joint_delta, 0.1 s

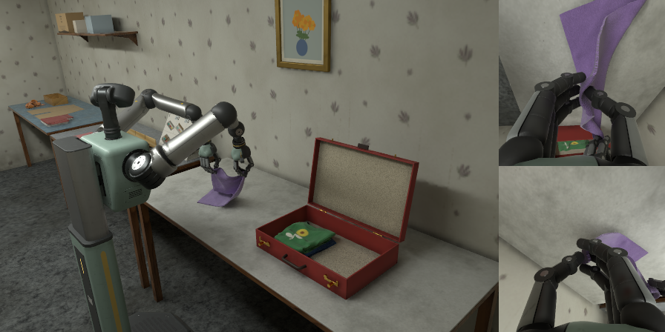R joints 128 28 -126 99 -60 20 13, 599 -151 213, 20 7 -98, -84 53 -13, 1, tips 0 -5 143, 23 2 145, 0 13 149, -23 1 145. L joints 118 15 -107 101 -71 17 -1, 528 12 201, 13 -7 -99, 99 5 13, 4, tips 0 13 143, 23 -3 145, 0 -9 147, -23 -3 145. Torso joints 687. Base. Camera -530 -1569 949, 59 72 -36, 76 -65 -6

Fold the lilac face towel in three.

R542503511538490517458499t500506497i500501500m500488495r500500500 L549530489533510529479496t500494498i500501500m500508497r500501500 B500500500
